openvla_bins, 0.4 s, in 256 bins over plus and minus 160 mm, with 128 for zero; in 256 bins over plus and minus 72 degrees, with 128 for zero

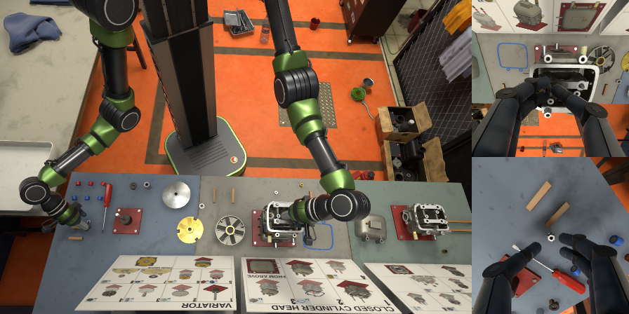R -563 236 997, -4 41 91, -74 -63 25, 25, tips 0 -22 145, 12 20 147, -12 20 147. L 182 195 827, -5 41 91, -99 -11 0, 1, tips 0 10 145, 12 -9 147, -12 -7 147. Base. Camera 1080, 4 -41 -91

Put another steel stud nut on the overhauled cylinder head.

128 128 128 128 128 128 53 128 128 128 128 128 128 128 128 128 128 128 128 128 128 128 38 128 135 128 128 119 128 128 118 128 128 128 128
